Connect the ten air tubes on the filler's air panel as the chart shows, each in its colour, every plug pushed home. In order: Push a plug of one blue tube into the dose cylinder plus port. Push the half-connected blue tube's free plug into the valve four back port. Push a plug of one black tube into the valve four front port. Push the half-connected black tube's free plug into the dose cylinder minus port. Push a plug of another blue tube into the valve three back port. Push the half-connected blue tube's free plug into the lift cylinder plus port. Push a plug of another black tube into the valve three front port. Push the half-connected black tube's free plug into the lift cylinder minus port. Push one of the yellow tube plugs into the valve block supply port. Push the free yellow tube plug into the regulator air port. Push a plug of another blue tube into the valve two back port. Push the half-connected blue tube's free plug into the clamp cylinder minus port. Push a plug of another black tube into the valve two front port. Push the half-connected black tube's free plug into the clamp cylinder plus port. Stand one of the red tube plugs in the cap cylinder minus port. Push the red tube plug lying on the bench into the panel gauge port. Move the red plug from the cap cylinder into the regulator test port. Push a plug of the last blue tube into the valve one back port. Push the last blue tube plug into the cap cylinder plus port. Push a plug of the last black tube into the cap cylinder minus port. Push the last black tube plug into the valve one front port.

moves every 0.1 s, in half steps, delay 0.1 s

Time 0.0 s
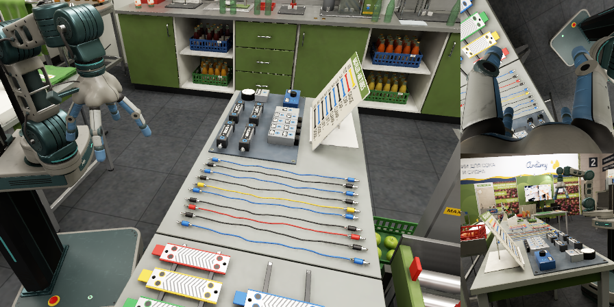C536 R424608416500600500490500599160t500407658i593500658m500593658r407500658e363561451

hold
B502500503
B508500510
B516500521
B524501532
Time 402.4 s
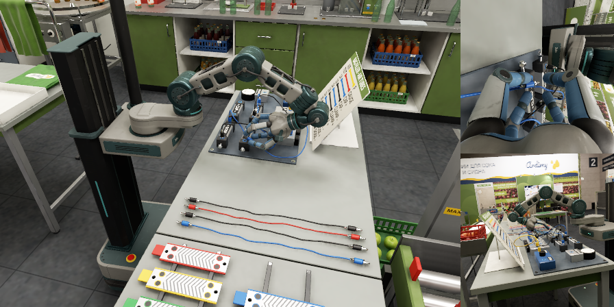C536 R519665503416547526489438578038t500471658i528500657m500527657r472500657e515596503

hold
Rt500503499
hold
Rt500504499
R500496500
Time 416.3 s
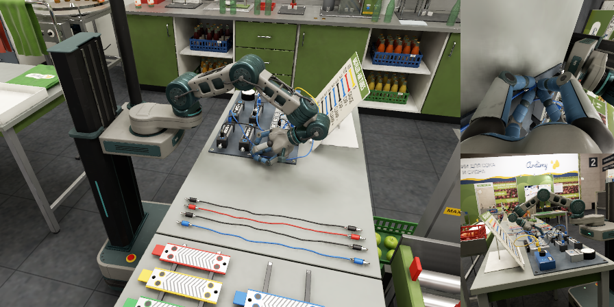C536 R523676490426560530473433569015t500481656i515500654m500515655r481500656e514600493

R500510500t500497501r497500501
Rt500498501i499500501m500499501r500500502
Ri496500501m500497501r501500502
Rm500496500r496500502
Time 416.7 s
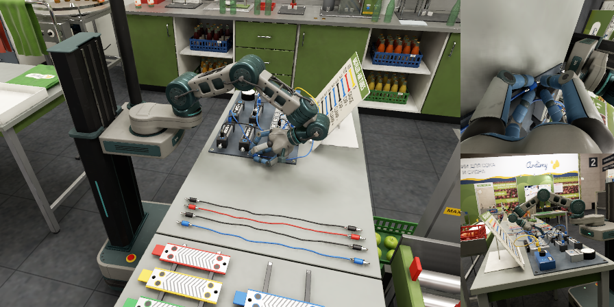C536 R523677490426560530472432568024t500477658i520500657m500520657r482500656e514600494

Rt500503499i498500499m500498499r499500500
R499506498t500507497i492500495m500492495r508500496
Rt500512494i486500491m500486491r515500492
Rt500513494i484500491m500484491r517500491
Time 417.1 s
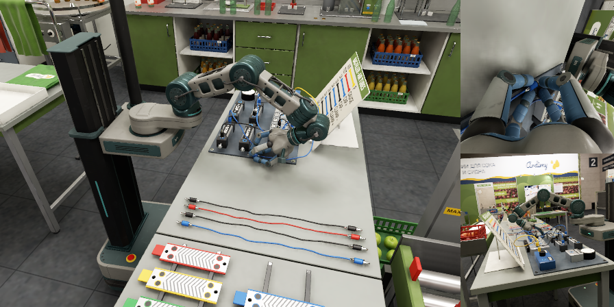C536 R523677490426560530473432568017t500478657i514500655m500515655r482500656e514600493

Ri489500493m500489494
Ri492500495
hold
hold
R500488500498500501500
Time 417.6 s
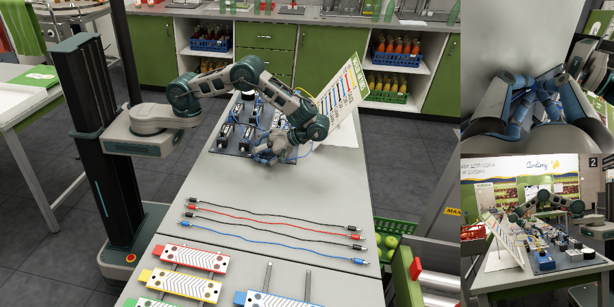C536 R523677490426560530473432568012t500479657i510500653m500510652r483500655e514600493

R500474500495500502500t500512494i491500495m500491495r517500491
R499464503486500504500t500510495i493500496m500494496r514500493
R501462506480500505500t500506498i499500500m500499500r508500497
R502464505478500505500i501500500m500500501r507500497
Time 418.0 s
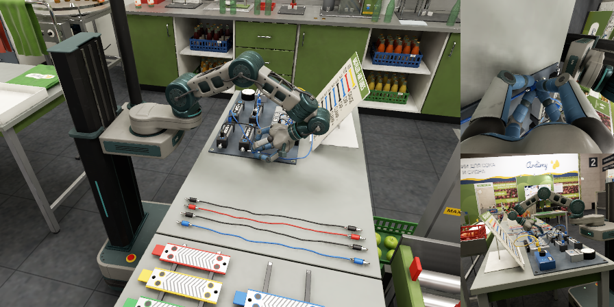C536 R523671490425561524474438574013t500479657i510500653m500510653r483500656e512595494

R502470504483500506500t500507497i498500499m500498499r510500495
R501482502491500504500t500509496i495500497m500495497r512500494
Rt500507497i496500498m500497498r510500495
Rt500505498i500500501m500501500r507500497
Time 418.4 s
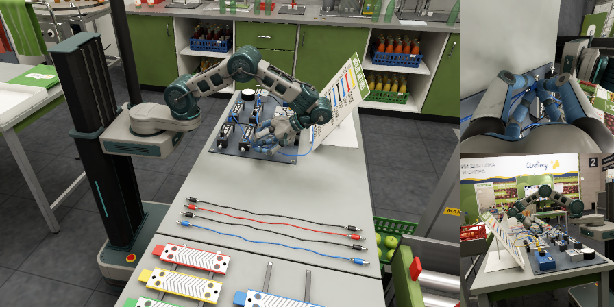C536 R523666491423561519475444579013t500479657i511500653m500511653r482500656e512593495

Ri501500500
hold
Ri499500499m500499500
R498496501500500496500
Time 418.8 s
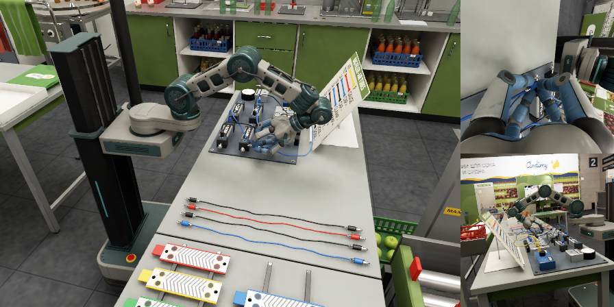C536 R523666491423561519475444579015t500479657i512500654m500512653r482500656e512593495

R499486503501496488500r508501496
R498476505504492479500
R494470507504488470500
R491466509504488465500t500507497i496500498m500496498r510501495
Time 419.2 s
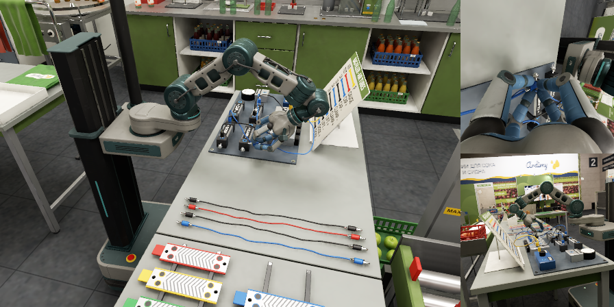C536 R523662492432571516463447576015t500479657i512500654m500512654r482500656e505584496

R491468509506488464500t500508496i494500497m500494497r513501493
R490470511506486464500t500510496i492500496m500492496r515501492e424440506
R488474512506486464500t500511495i491500495m500491495r517501491
R486476513506488464500t500513494i489500494m500489494r519501490
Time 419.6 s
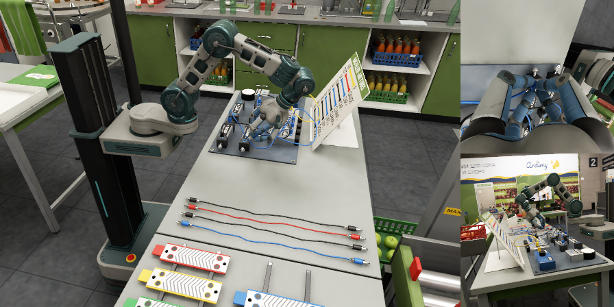C536 R521657494452586514442457569012t500479657i510500653m500510653r483500656e489571496

R486478513506488464500i489500493m500489493r519501489
R484480514504486465500r519501489
R482482514504486465500r519501489
R481486515506488464500
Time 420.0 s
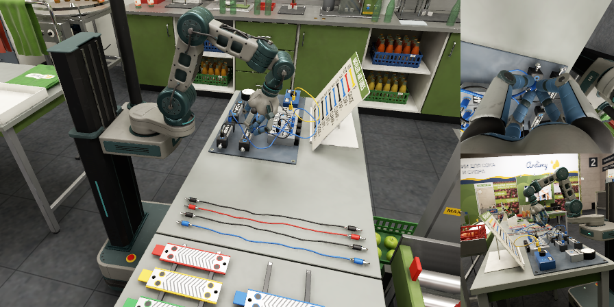C536 R519653497474596513426472561011t500479657i509500652m500510653r483500656e470563497

R481488515506488464500
R481490515506486464500
R481494515506486464500
R481496515506488464500
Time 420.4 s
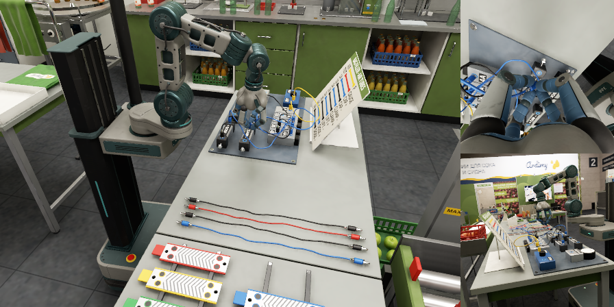C536 R515651501499599516415491552011t500479657i509500652m500510653r483500656e450561498

R480498513506488464500
R480500513504486465500
R480502513504486465500e416512489
R482504513505486467500e422512478
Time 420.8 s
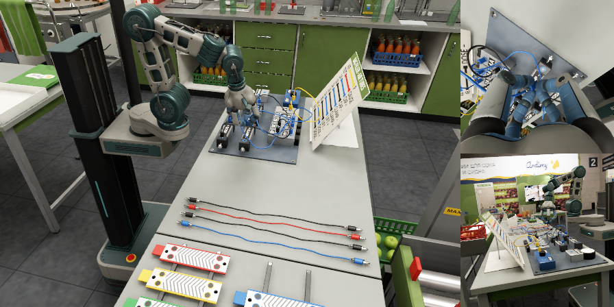C536 R512651504523595521411512544011t500479657i509500652m500510653r483500656e431563498

R482506508506488469500e433508464
R485506507507488471500e444498444
R485506507505488472500e453490435
R485510505505490472500e464488448
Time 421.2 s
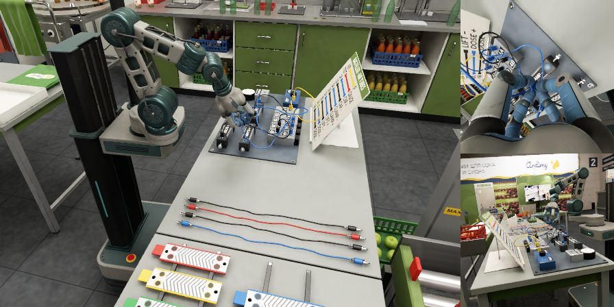C536 R509652506541587527412531536011t500479657i509500652m500510653r483500656e418563487

R487510506506490473500e473488470
R491508504504492479500e485492485
R495504502503496488500
Rt500510496i494500497m500494497r514501493
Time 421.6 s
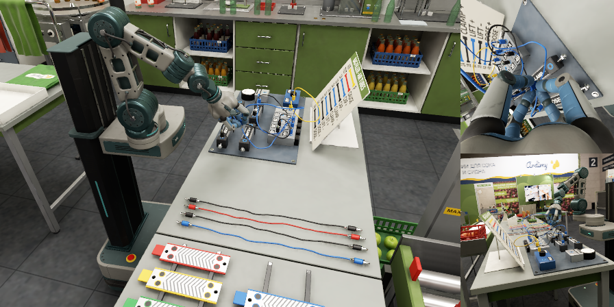C536 R507654507552579532416543532011t500479657i509500652m500510653r483500656e414561483

Rt500505498i501500500m500501500r507501496
R502500499500500500500r507501496
Rr508501496
R500500500i499500500r509501496
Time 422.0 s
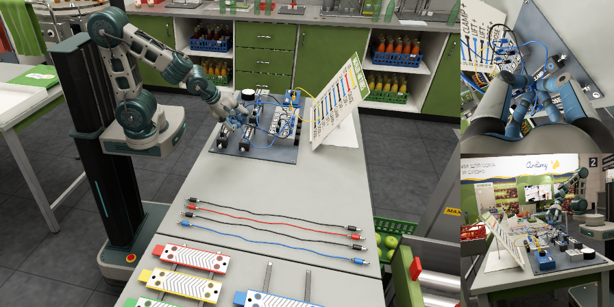C536 R507654507553579532416543533014t500479657i512500653m500512653r482500656e414561483

Rr509501496
Rr509501496
R501502497r509501496
R509510485499500498500r509501496
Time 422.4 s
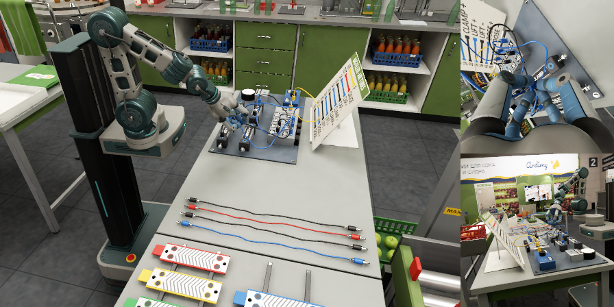C536 R507654507553579532416543532014t500479657i512500654m500512653r482500656e415561483

R516518473r509502496
R514530476r509502496
R509536485501500497500r509502496
R504534494r509502496e529504487
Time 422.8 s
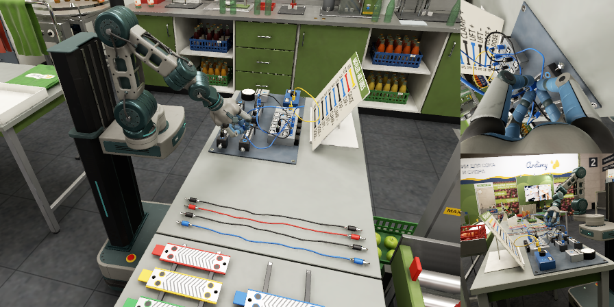C536 R510660502554578532416544532014t500479657i512500654m500512653r482500656e422561482

R501526497r509502496
R496516502i497500499m500497499r510502495
R501510502i498500499m500499500r509502496
R500508500r509502496
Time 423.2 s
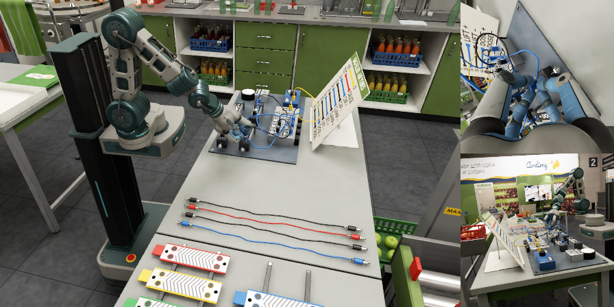C536 R510664502554578532417545532014t500479657i511500654m500512653r482500656e426562481

R499506498i499500499r509502495
R500506500r509502496
R501506502r509502495e499506498
R500504500r509502496e499506498
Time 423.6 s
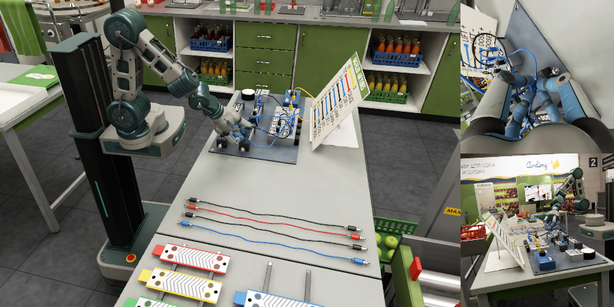C536 R510665502554578532417545532015t500479657i512500654m500512654r482500656e426562480

R497504499r509502496e502504499
Rr509502496e502502499
R500504500i497500499m500497499r510502495
Rt500509496i495500497m500495497r511500495
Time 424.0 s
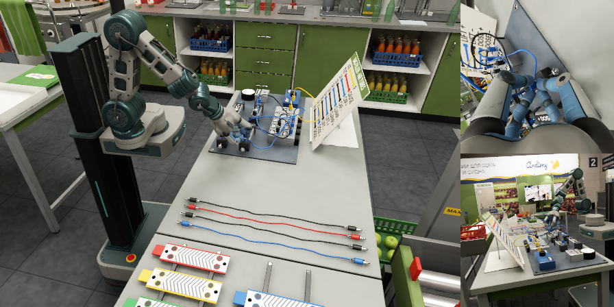C536 R510665502554578532417545532014t500479657i511500654m500512654r482500656e426563480

Rt500511495i493500496m500493496r513500494
Rt500512494i491500495m500491495r516500492
Rt500517491i484500490m500484490r523500486
R500506500t500522487i478500484m500478484r530500480
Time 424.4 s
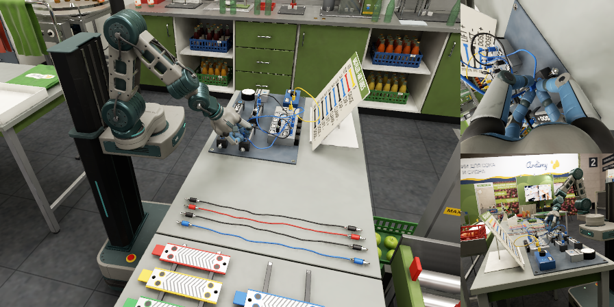C536 R510665502554577532417545532011t500480656i510500653m500510653r483500656e426563480

R500508500i478500484m500478484r530500480
R500510500e504506498
R500510500496500506500e504506505
R503504501488500518500e504502509
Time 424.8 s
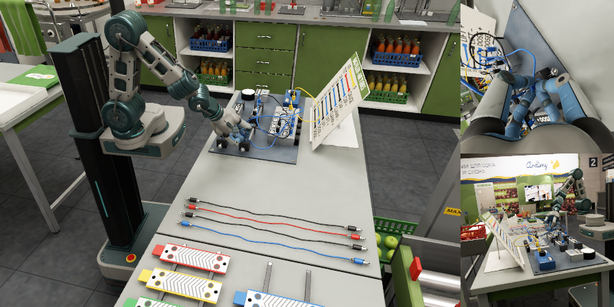C536 R510667502553578532416544532010t500480656i509500652m500509652r483500655e427563480

R503500501483500530500t500520489i480500486m500480486r528500482
R504498500481500535500t500513494i490500494m500490494r518500490
R501496497481500535500t500503499i505500502m500505502r503500499
R501494497480500533500t500498501i513500505m500513505r495500502
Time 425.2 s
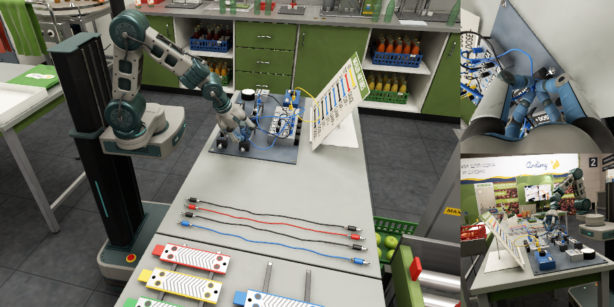C536 R510666502535591521408529527012t500479656i510500653m500510653r482500656e431563483

R501494497483500530500t500498501i512500505r495500502
Rt500499501r496500502
Rr497500502
Rr498500501
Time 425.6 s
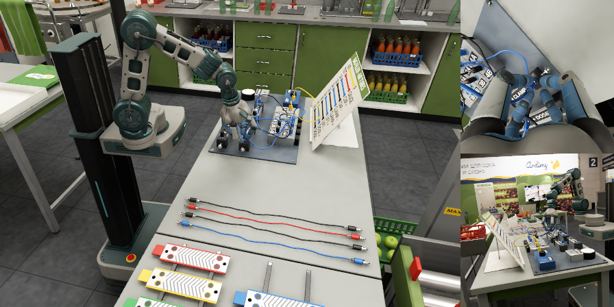C536 R510665501523596514405519525025t500477658i521500657m500521657r477500658e435563484

R501500502498500501500t500505500i496500500m500496501r500500499
Rt500506500i495500500r501500499
Rt500501500
Rt500507497i492500496m500492496r511500496
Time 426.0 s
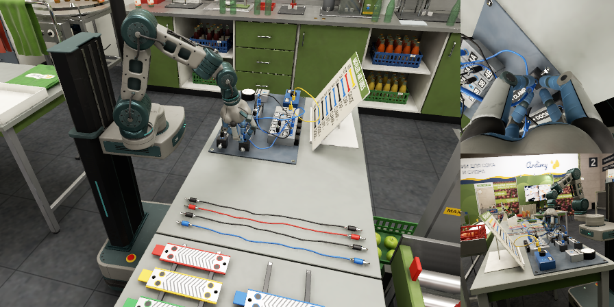C536 R510665501522597513405519525019t500480658i517500657m500518658r477500658e436563484

Rt500514493i482500490m500481490r523500490
Rt500516492i480500489m500480488r525500488
R499502498t500510495i493500496m500492496r516500493
R499506498t500508496i496500498m500496497r514500493
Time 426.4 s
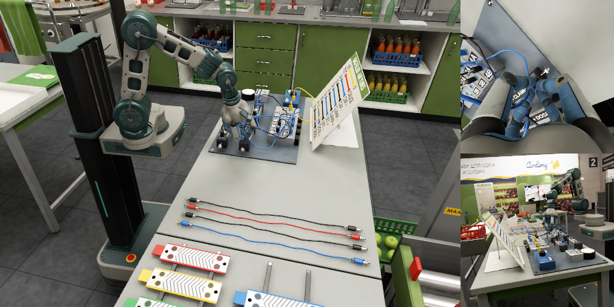C536 R510665502522597513405519525008t500483657i509500653m500510654r480500657e436563484

R500510500t500509496i495500497m500495497r515500493
R500512500t500511495i492500496m500492496r517500492
R500516500t500512494i490500494m500489494r520500490
R497518499t500514493i487500492m500487492r523500488
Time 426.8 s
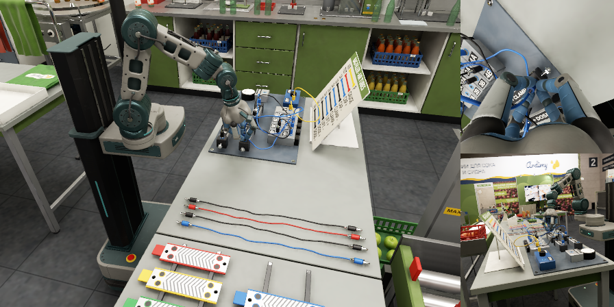C536 R511666502523596513405519525009t500483657i510500653m500510654r480500657e436563484

R497520499t500515492i485500491m500485491r525500487
R497520499t500517491i482500489m500482488r528500484
R498516501
Rt500517491i482500489m500482488
